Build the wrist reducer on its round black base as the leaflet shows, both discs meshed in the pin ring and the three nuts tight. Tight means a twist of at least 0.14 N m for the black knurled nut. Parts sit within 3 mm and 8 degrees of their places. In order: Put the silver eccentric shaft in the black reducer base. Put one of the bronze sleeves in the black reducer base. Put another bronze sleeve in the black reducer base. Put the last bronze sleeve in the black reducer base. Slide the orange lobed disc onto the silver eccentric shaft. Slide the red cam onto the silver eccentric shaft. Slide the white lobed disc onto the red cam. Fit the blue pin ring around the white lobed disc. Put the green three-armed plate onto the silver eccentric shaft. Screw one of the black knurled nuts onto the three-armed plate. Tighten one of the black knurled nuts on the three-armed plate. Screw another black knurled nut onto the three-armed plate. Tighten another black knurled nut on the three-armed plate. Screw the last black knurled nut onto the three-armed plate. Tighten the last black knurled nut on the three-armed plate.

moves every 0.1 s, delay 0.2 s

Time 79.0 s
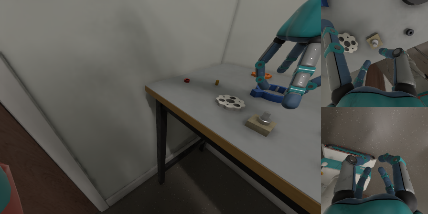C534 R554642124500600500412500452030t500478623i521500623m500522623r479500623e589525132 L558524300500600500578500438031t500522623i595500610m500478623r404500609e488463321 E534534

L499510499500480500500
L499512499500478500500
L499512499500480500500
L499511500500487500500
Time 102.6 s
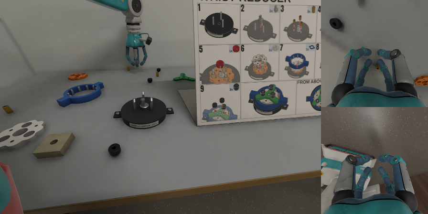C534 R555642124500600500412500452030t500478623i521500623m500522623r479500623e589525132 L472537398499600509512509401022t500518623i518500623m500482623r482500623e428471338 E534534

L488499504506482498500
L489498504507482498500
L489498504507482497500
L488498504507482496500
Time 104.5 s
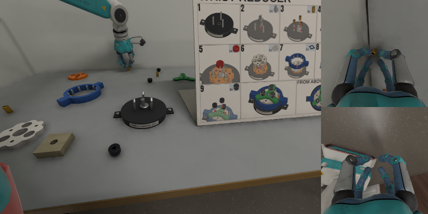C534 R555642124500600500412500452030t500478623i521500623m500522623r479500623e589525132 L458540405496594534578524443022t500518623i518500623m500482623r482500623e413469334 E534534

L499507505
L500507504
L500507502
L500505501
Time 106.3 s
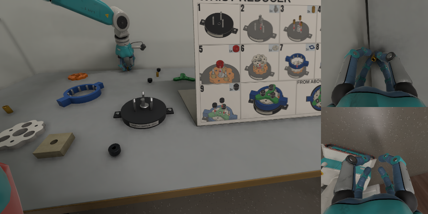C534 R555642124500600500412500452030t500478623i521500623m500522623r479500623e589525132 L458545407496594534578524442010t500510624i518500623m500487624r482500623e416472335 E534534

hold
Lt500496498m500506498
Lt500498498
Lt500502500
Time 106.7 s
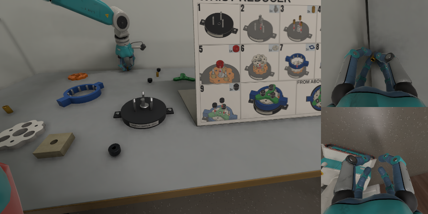C534 R555642124500600500412500452030t500478623i521500623m500522623r479500623e589525132 L458545407496594534578524442008t500507623i518500623m500486626r482500623e416472335 E534534

Lt500503500m500508496
Lt500503500m500507497
Lt500500499m500506497
Lt500497499m500505498
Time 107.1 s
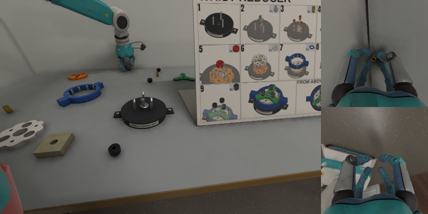C534 R555642124500600500412500452030t500478623i521500623m500522623r479500623e589525132 L458545407496594534578524443009t500511624i518500623m500489624r482500623e416472335 E534534

Lt500493499m500505498
Lt500494499m500506497
hold
Lt500497498
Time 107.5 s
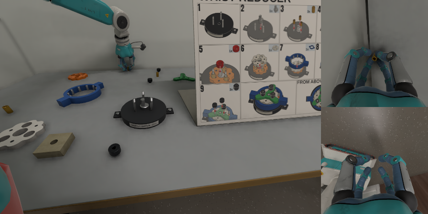C534 R555642124500600500412500452030t500478623i521500623m500522623r479500623e589525132 L458545407496594534578524442008t500511624i518500623m500490624r482500623e416472335 E534534

Lt500495497
Lt500494496
Lt500492495
Lt500491495
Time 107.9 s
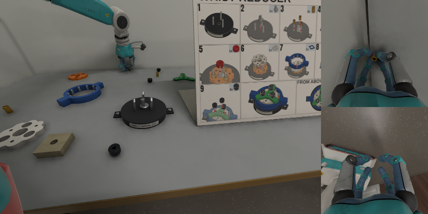C534 R555642124500600500412500452030t500478623i521500623m500522623r479500623e589525132 L458545407496594534578524442007t500511624i518500623m500490624r482500623e416472335 E534534

L500498499t500491495
L500492497
L500485495
L501476490
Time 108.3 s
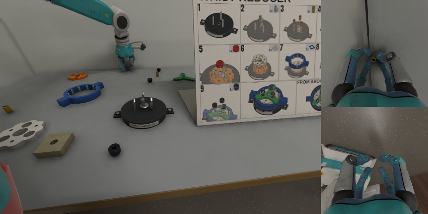C534 R555642124500600500412500452030t500478623i521500623m500522623r479500623e589525132 L458545407496594534578524442007t500508622i518500623m500488625r482500623e416472335 E534534

L501469484500499500500
L501463477499497500500e484475492
L501463473499496499500
L501477482
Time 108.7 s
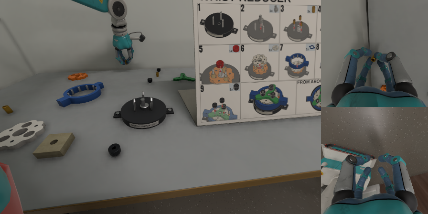C534 R555642124500600500412500452030t500478623i521500623m500522623r479500623e589525132 L458533402496594534579524443007t500508622i519500623m500488625r482500623e411466334 E534534

L500493494
L500499500
hold
L500496495500499500500t500501500i527500505m500506497r472500505
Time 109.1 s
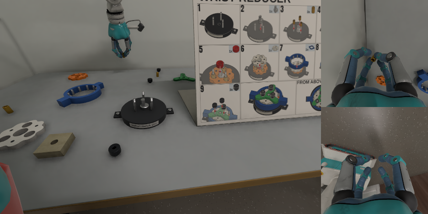C534 R555642124500600500412500452030t500478623i521500623m500522623r479500623e589525132 L458526396496594534581523446007t500508622i519500623m500488625r482500623e407460331 E534534

L499486477499493499500t500496498i575500488m500513494r424500488
L498475458499487497500t500491495i565500490m500518490r435500489
L498472446499483496500t500488493i536500489m500519489r464500489
L500476440499480495500i504500497m500517490r496500497
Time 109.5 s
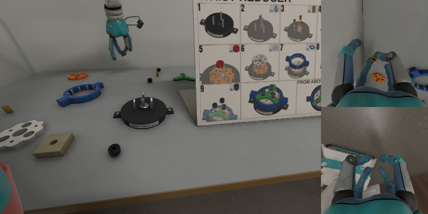C534 R554642124500600500412500452030t500478623i521500623m500522623r479500623e589525132 L458522389494594532585522451007t500510623i564500626m500489624r435500626e405458330 E534534

L504481439498478495500i498500501r505500503
L508485439498477496500i495500503r505500503
L515491439498476496500i495500503r504500502
L522498441499476496500
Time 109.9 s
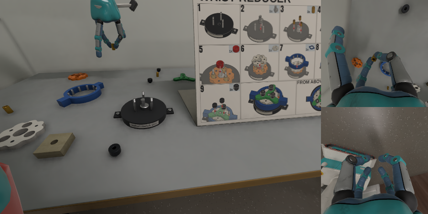C534 R555642124500600500412500452030t500478623i521500623m500522623r479500623e589525132 L459512363492595529597514479006t500509622i581500619m500490624r420500620e396452323 E534534

L531508445499477496500r503500501e530502518
L537515451499477497500e543505524
L540520456499478498500
L539522461500480498500
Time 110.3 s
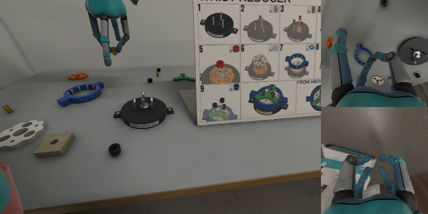C534 R555642124500600500412500452030t500478623i521500623m500522623r479500623e589525132 L470514338489596525599508514006t500509622i577500621m500490624r424500621e402451327 E534534

L534523467500483497500
L527521474500487498500
L516518485500492499500
L507514493500496499500
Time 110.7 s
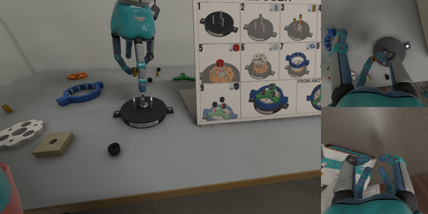C534 R554642124500600500412500452030t500478623i521500623m500522623r479500623e589525132 L486523321486597521591505540006t500509622i577500622m500490624r424500621e425457336 E534534

L501508497
hold
L500499500
hold
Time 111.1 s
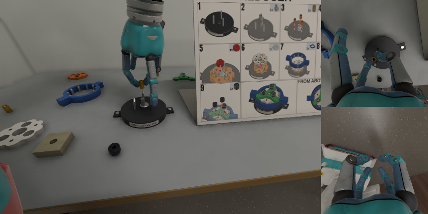C534 R555642124500600500412500452030t500478623i521500623m500522623r479500623e589525132 L489529318485597520589504545006t500509622i577500622m500490624r424500621e432462338 E534534

hold
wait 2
L501501501499500503500t500488493i499500500m500516491
L501503501498500505500
L501502501498500504500
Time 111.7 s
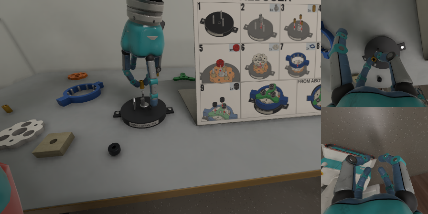C534 R555642124500600500412500452030t500478623i521500623m500522623r479500623e589525132 L489529319485597520589505545006t500509622i577500622m500490624r424500621e432462338 E534534

hold
hold
hold
hold
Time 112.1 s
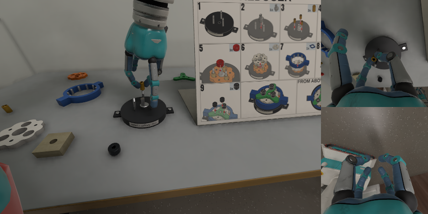C534 R555642124500600500412500452030t500478623i521500623m500522623r479500623e589525132 L489530319480596517589510545006t500509622i576500622m500490624r424500621e434463338 E534534

hold
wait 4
L500501499
L500502499
L500502500
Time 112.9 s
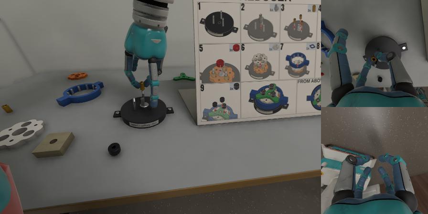C534 R555642124500600500412500452030t500478623i521500623m500522623r479500623e589525132 L489530319480596517589510545006t500509622i576500622m500490624r424500621e434463338 E534534

L500503500
L500505500
L500506500
L500506499
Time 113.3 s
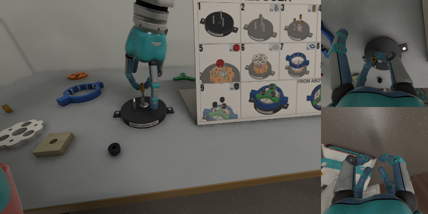C534 R555642124500600500412500452030t500478623i521500623m500522623r479500623e589525132 L489531319480596517589510545006t500509622i576500622m500490624r424500621e435464338 E534534

L500505499499500499500t500487492m500515492
L500503500498500498500
L499501501497500498500
L499501500496499498500
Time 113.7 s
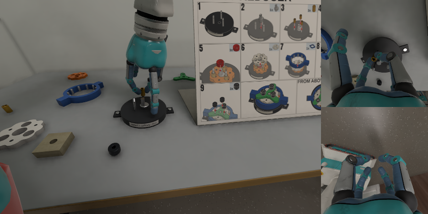C534 R555642124500600500412500452030t500478623i521500623m500522623r479500623e589525132 L489534319481597517589510545006t500509622i576500622m500489624r424500621e435466338 E534534

L499501500496499498500
L499500500496500498500
L500500500497500498500
L499500500497499499500
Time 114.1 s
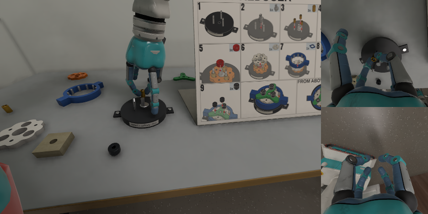C534 R555642124500600500412500452030t500478623i521500623m500522623r479500623e589525132 L489535319484598512589509545006t500508622i576500622m500489624r424500621e432467338 E534534

L499500500496499499500
L500500500496500498500
L499500500496500498500
L499500500497499498500
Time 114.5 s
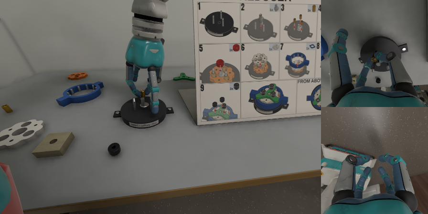C534 R554642124500600500412500452030t500478623i521500623m500522623r479500623e589525132 L489536319486599506589510545006t500508622i576500622m500489624r424500621e429467338 E534534

L500501500497499498500
L499501500496500498500
L499501500496500498500
L500503500497500498500
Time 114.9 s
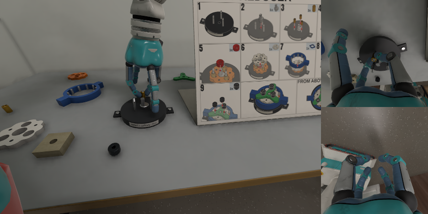C534 R555642124500600500412500452030t500478623i521500623m500522623r479500623e589525132 L489537319489599501589510545006t500508622i576500622m500489624r424500621e427467338 E534534

L500506500498500499500
L499508500
L499505499
L500501499
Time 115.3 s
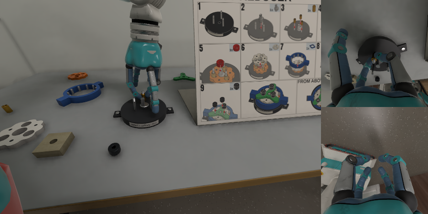C534 R555642124500600500412500452030t500478623i521500623m500522623r479500623e589525132 L489538319491600496589510545006t500508622i576500622m500489624r424500621e425469337 E534534

hold
hold
hold
Lt500494496m500508496
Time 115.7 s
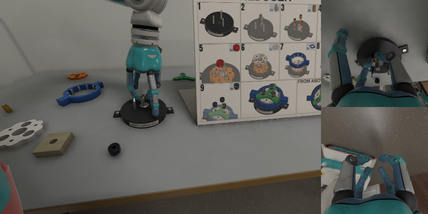C534 R555642124500600500412500452030t500478623i521500623m500522623r479500623e589525132 L489540319491600496589510545006t500508622i576500622m500489624r424500621e425470337 E534534

Lt500501500m500501500
Lt500501500m500499500
Lt500502500m500497500
Lt500503500m500496500
Lt500507500i506500497m500493499r494500497
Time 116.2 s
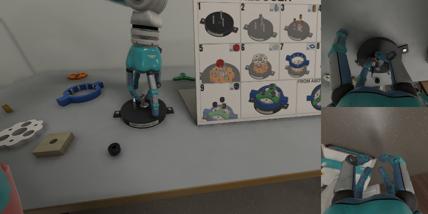C534 R555642124500600500412500452030t500478623i521500623m500522623r479500623e589525132 L489540319491600496589510545009t500510623i576500622m500488625r424500621e425470337 E534534

Li511500494m500495499r489500494
Li512500493m500497499r485500491
Li511500493r487500492
Li509500494r490500493
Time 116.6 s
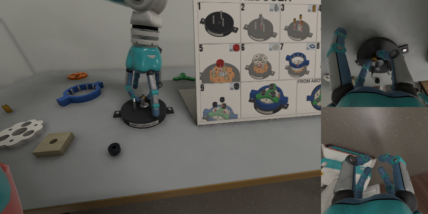C534 R555642124500600500412500452030t500478623i521500623m500522623r479500623e589525132 L489540319491600496589510545020t500516623i581500619m500483624r420500619e425470337 E534534

Lt500500501i507500494
Li505500496r497500498
Lm500501500r498500498
Li502500498
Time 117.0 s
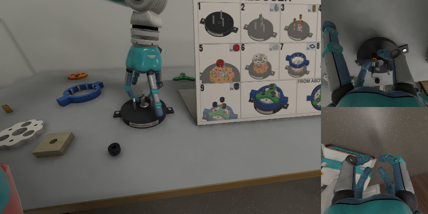C534 R555642124500600500412500452030t500478623i521500623m500522623r479500623e589525132 L489540319491600496589510545023t500518623i593500612m500482623r406500610e425470337 E534534

hold
L500495500t500506500m500495500
L500486500
L500475502500501500500m500495500e498485499
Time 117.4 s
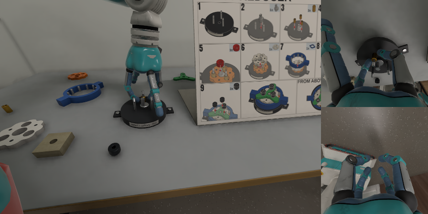C534 R555642124500600500412500452030t500478623i521500623m500522623r479500623e589525132 L489540319491600496589510545022t500518623i595500609m500482623r404500609e425470337 E534534

Re498499501 L500465506499504499500e496478498
L502465519499513499500
L504476537498526498500
L505487551498534497500
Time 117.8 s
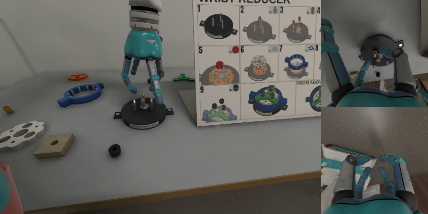C534 R555643124500600500412500452030t500478623i521500623m500522623r479500623e588526132 L489531321492600496590509542033t500523624i596500608m500477623r404500608e424464337 E534534

L506495556498538496500
L506498557499540496500
L506499557499540496500
L506499558500541496500
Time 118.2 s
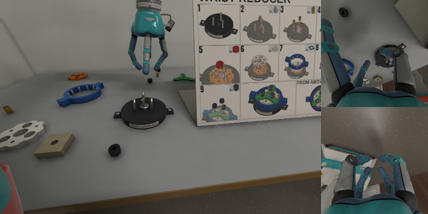C534 R555643124500600500412500452030t500478623i521500623m500522623r479500623e589526132 L492524341494600497600506497033t500524623i596500608m500477623r404500608e423462337 E534534

L506499557500540497500
L506503555501539497500
L506510551501537497500
L504520541501529498500
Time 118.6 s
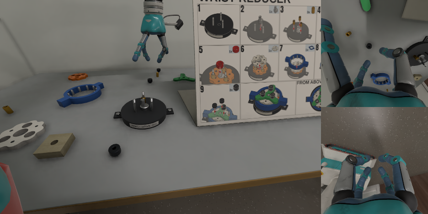C534 R555643124500600500412500452030t500478623i521500623m500522623r479500623e589526132 L494524367497600498580501440033t500524623i596500608m500477623r404500608e430466338 E534534

L503530525502518499500
L501530511502509499500
L500523504
L500513501
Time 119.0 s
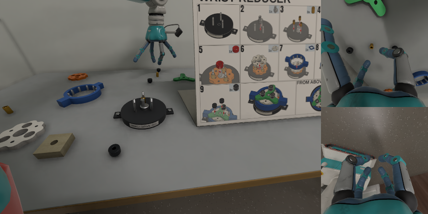C534 R554643124500600500412500452030t500478623i521500623m500522623r479500623e588526132 L496533384500600499548500412033t500524623i596500608m500477623r404500608e440472338 E534534

hold
hold
hold
hold
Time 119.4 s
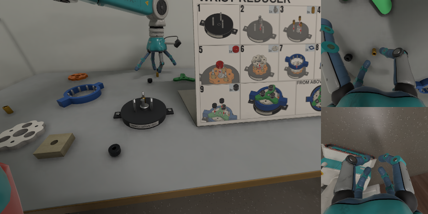C534 R554643124500600500412500452030t500478623i521500623m500522623r479500623e588526132 L497540385500600500546500411033t500524623i596500608m500477623r404500608e442476338 E534534

hold
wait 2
L501504500
L501509500
L501510500
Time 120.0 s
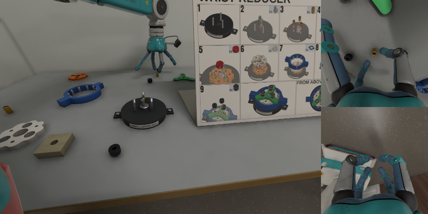C534 R555643124500600500412500452030t500478623i521500623m500522623r479500623e589526132 L497540385500600500546500411033t500524623i596500608m500477623r404500608e442476338 E534534

L500508500
L500505499
hold
hold
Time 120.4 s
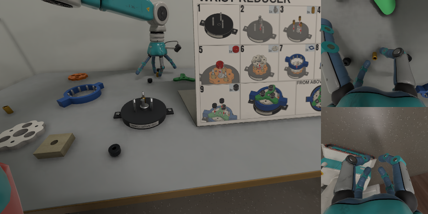C534 R555643124500600500412500452030t500478623i521500623m500522623r479500623e589526132 L497545385500600500546500411033t500524623i596500608m500477623r404500608e443478338 E534534

hold
Lt500494500m500506500
hold
Lt500494500m500506500
Lt500494500m500506500
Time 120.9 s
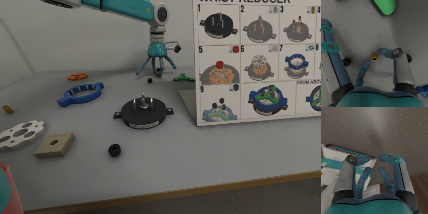C534 R555643124500600500412500452030t500478623i521500623m500522623r479500623e589526132 L497545385500600500546500411028t500521624i596500608m500479624r404500608e443478338 E534534

Lt500494500m500506500
Lt500494500m500506500
Lt500494499m500506499
Lt500494499m500506499
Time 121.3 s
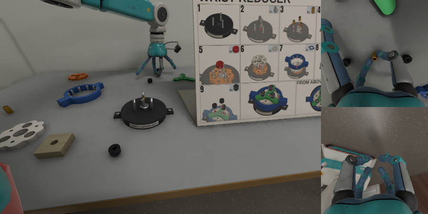C534 R555643124500600500412500452030t500478623i521500623m500522623r479500623e589526132 L497545385500600500546500411014t500513624i596500608m500486624r404500608e443478338 E534534

Lt500498499m500504498
Lt500494496i499500501m500510494r502500502
Lt500490494i497500503m500516490r505500504
Lt500488493i495500504m500517490r505500504
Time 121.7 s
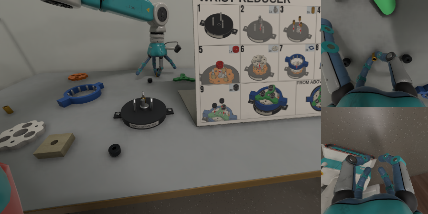C534 R555643124500600500412500452030t500478623i521500623m500522623r479500623e589526132 L497545385500600500546500411008t500510624i596500608m500488624r404500608e443478338 E534534

Li495500504m500516491r505500504
Li495500504r505500504
Li495500504r505500504
Li494500504r506500504
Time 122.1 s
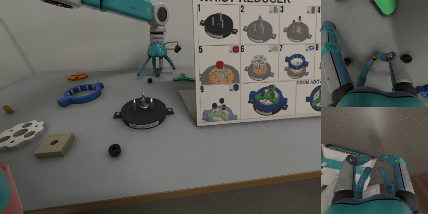C534 R555643124500600500412500452030t500478623i521500623m500522623r479500623e589526132 L497545385500600500546500411006t500510623i591500612m500490623r409500613e443478338 E534534

Li494500504r506500504
L500494500i494500503r506500503
L500486500i494500503r505500503
L500476500i494500503r504500502
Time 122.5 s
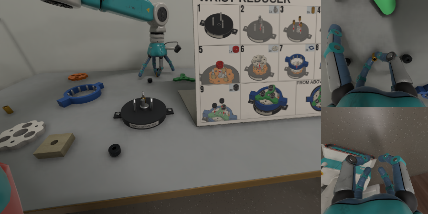C534 R555643124500600500412500452030t500478623i521500623m500522623r479500623e589526132 L497545385500600500546500411006t500510623i585500617m500490623r416500618e443478338 E534534

L500466499r504500502
L496460494500502500500i496500502
L490460484499505500500i497500502r503500501
L481468471499509500500
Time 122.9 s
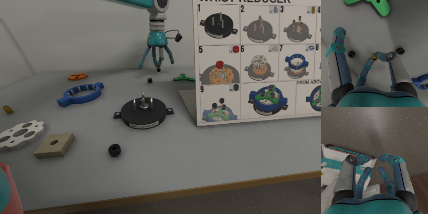C534 R554643124500600500412500452030t500478623i521500623m500522623r479500623e588526132 L497533385500600500545500411006t500510623i579500620m500490623r421500620e442473338 E534534

L473480457500513500500i498500501r502500501
L468488448500515501500e448485490
L469491446499516501500e454483487
L472491445499518500500
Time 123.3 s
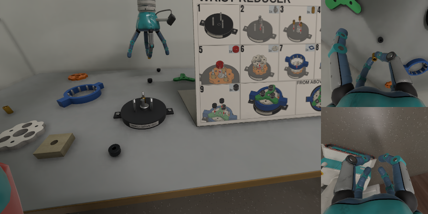C534 R555643124500600500412500452030t500478623i521500623m500522623r479500623e589526132 L488522370500600501531501405006t500510623i576500622m500490623r424500622e426465337 E534534

L476490443499519500500
L481489441499520500500
L488488440498521500500
L496488439498522500500
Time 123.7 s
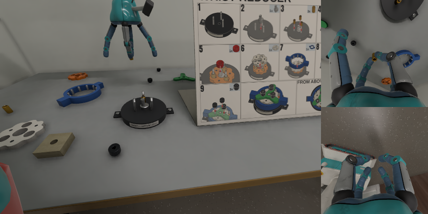C534 R555642124500600500412500452030t500478623i521500623m500522623r479500623e589525132 L476517346500600501503501400006t500510623i575500622m500490623r424500622e407458331 E534534

L505488439499523500500
L515487441499524500500
L524487445499523500500e540497516
L532488449499522501500e556497520
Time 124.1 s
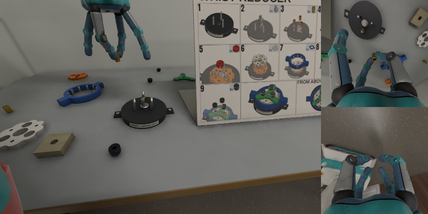C534 R555642124500600500412500452030t500478623i521500623m500522623r479500623e589525132 L476512319500600501470501405006t500510623i575500622m500490623r424500622e403455328 E534534

L539488452500521501500e569498519
L544489457500520500500e575498512
L547490462499519500500e574496503
L550490466499518500500
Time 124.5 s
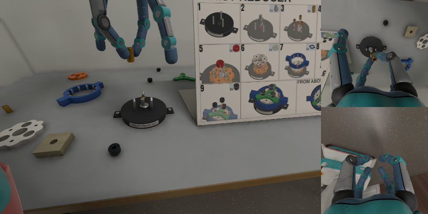C534 R554642124500600500412500452030t500478623i521500623m500522623r479500623e589525132 L491507297500600501440500420006t500510623i575500622m500490623r424500622e426453336 E534534

L552490468499516499500
L547491473500514499500
L539493478500512499500
L530494483500509499500
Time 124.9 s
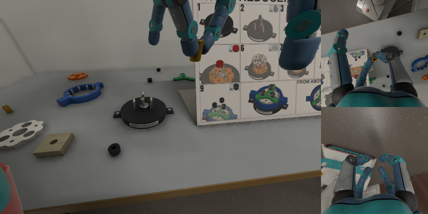C534 R554642124500600500412500452030t500478623i521500623m500522623r479500623e589525132 L513503282500600500421500438006t500510623i575500622m500490623r424500622e458452334 E534534

L521496488500507500500
L511497493
L504498497500501499500
hold
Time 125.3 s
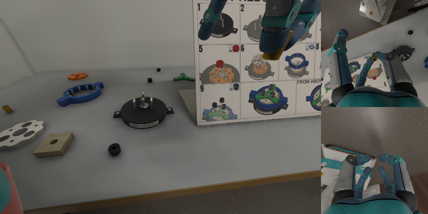C534 R554642124500600500412500452030t500478623i521500623m500522623r479500623e589525132 L525502276499600500414499449006t500510623i575500622m500490623r424500622e474451328 E534534

hold
hold
B497500506
Lm500515492 B490500516
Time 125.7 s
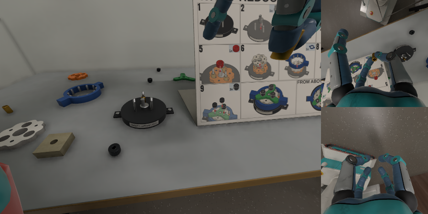C534 R555642124500600500412500452030t500478623i521500623m500522623r479500623e589525132 L526501275500600500414500449006t500510623i575500622m500490623r424500622e475451328 E534534

B484500528
B478500539
R500499500 L499499500 B472501550
R501499501 B466501562
